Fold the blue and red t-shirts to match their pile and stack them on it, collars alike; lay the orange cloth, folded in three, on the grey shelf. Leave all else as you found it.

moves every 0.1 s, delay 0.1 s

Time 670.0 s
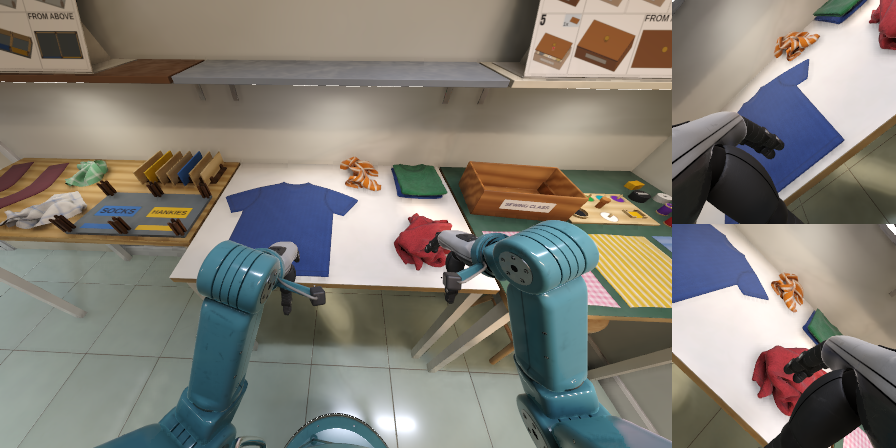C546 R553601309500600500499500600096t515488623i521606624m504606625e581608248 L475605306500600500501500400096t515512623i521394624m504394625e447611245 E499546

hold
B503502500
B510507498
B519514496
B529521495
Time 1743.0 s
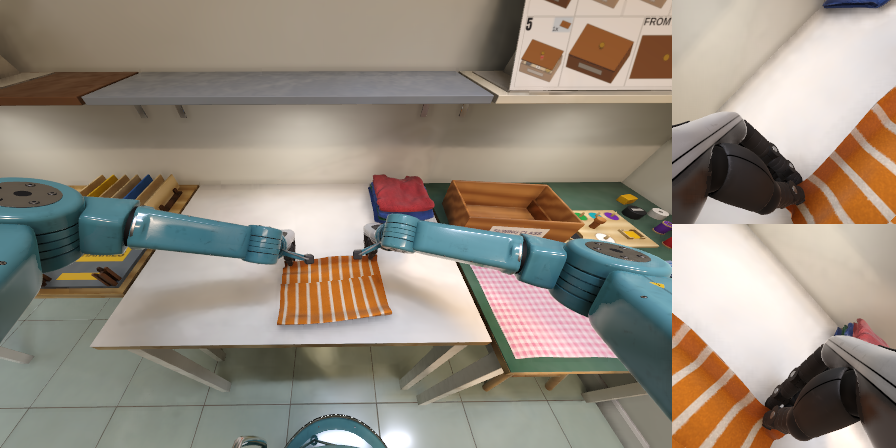C546 R524630344500600500487500599000t516537625i521551626m503549626e591568286 L467630339500600500504500400000t515462625i521448626m507449625e406548293 E500546

R500494498 L500494498
hold
L500499500
hold
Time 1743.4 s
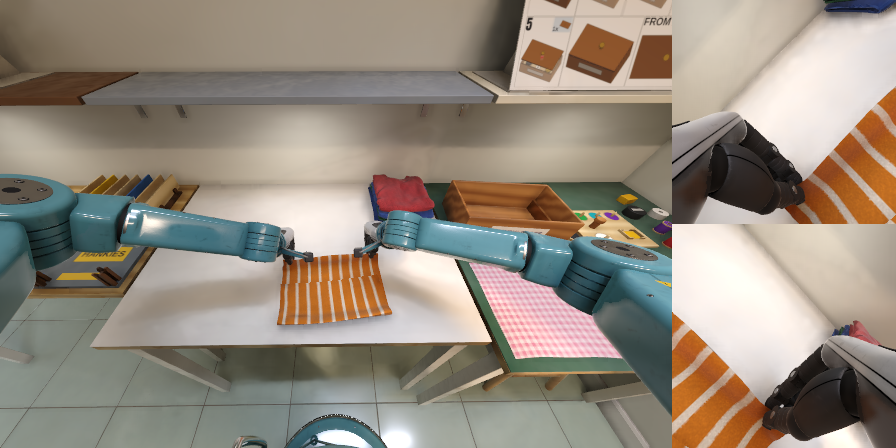C546 R524629344500600500487500599000t516537625i521551626m503549626e592568286 L467629338500600500504500400000t515462625i521448626m507449625e406547292 E500546

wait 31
R500497497502500501500 L500497497502500500500e499497500
R500494494504500501500 L500494494504500500500e499496500
R501492490507500501500 L501492490507500500500
R501491488509500501500 L501492488509500501500
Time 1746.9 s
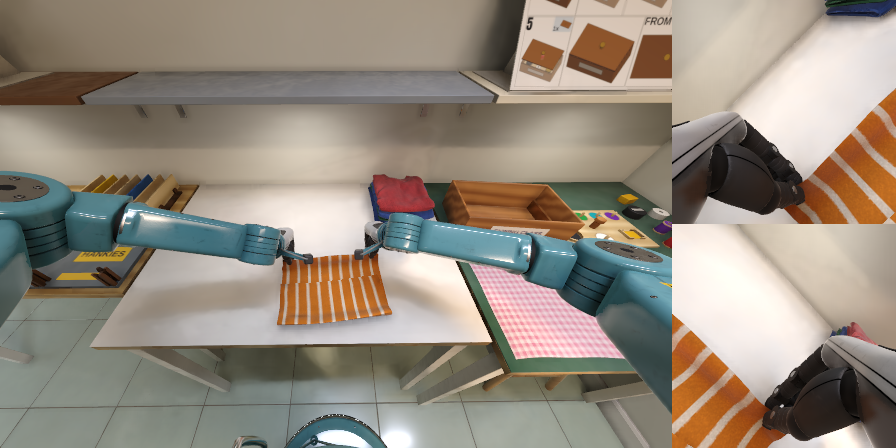C546 R524627342499600504487496599000t516537625i521551626m503549626e594568284 L467627337500600504504504400000t515462625i521448626m507449625e405546292 E500546

R502492486509500501500e512501492 L501493485509500501500
R502494485509500501500e511502492 L500495484510500501500m498512494
R501496484510500501500 L501496485510500501500
R501496483510500501500 L502496484510500500500
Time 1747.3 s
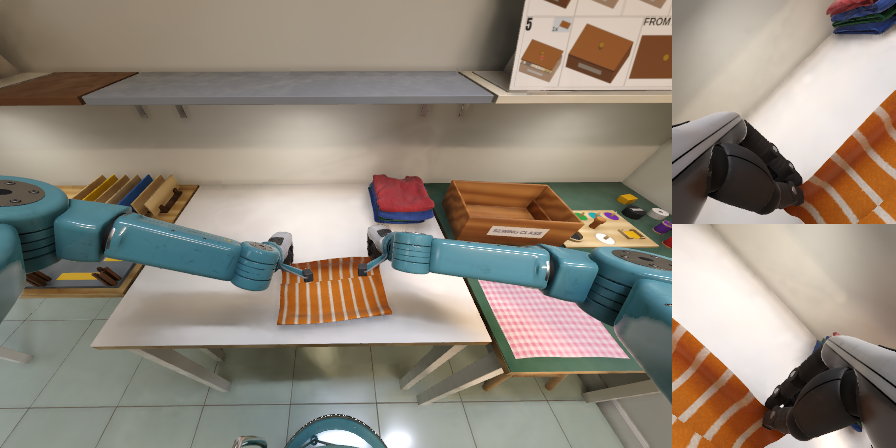C546 R525623337498598518487482597000t516537625i521551626m503549626e599570280 L467624331499598519504519402000t514462625i521449626m506448626e404548291 E500546

R502497483510500502500 L501497483511500500500
R501499483511500502500 L501499482511500501500
R501501483511500501500 L502500483510500501500e506512501
R501502483510500501500 L501502483510500501500e507513501
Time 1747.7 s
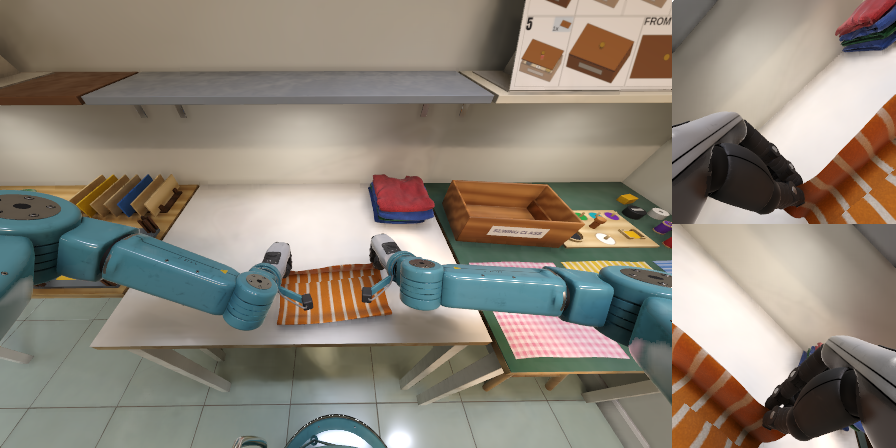C546 R525622330496594534488466593000t516537625i521550626m503549626e602574275 L468622324499594534504534406000t514463626i521450625m505449626e405553291 E500546

R502505484509500501500 L500505484510500501500e506520498
R501506484510500502500 L501506484510501501500i498521490e502527493
R501507484510500501500 L501507484510500500500e501530490
R501507484509500501500 L501507484509500500500e501530489
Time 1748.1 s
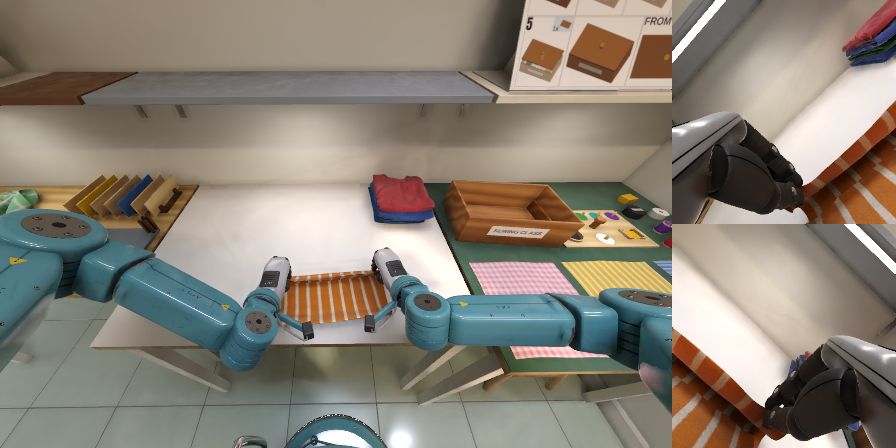C546 R526624323494588547489452587000t516537625i521550626m503549626e603580269 L468624318498588547503547412000t514463626i521451625m505449626e406564288 E500546

R501508485509500501500 L501509484509500500500e501529488
R501509486508500501500 L501510486509500501500t505461482e501528487
R500510486508500501500 L501511486508500501500e501527485
R500512487507500501500 L501511488507500500500e500525485
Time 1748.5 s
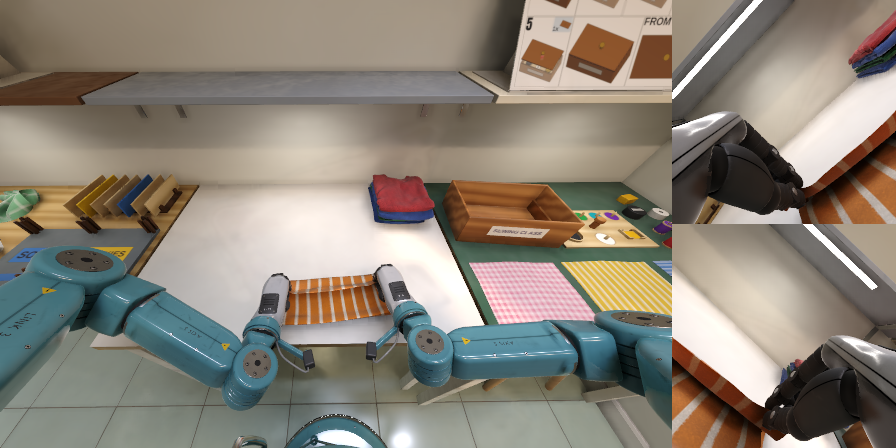C546 R526627317493581558489442580000t516537625i521550626m504549625e603585264 L469627312498581558503558419000t514464626i521452625m505450625e407576283 E500546

R501510491505500501500 L500509491506500500500e500519488
R501507494503500501500 L500507494e499512491
R500503497502500500500 L500504497502501500500m500511494
hold
